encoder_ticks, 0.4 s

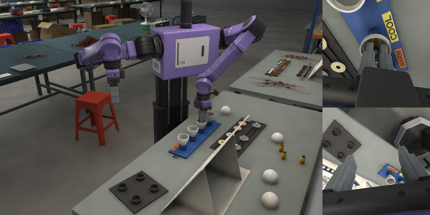R joints 119 111 82 126 -29 -146 -2, 310 -470 328, 0 0 -100, -97 24 0, 75. L joints 115 -5 47 124 -79 -46 39, 258 -2 87, 0 0 -100, -100 4 0, 11. Torso joints 837. Base. Camera 1333 -717 770, -82 37 -43, 41 91 -1
3401,3316,2986,3485,1723,388,2030,75,3355,1986,2583,3455,1154,1524,2493,11,837,0,0,2048

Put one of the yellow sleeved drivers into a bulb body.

3401,3316,2986,3485,1723,388,2030,75,3352,1983,2578,3452,1147,1528,2496,8,837,0,0,2048
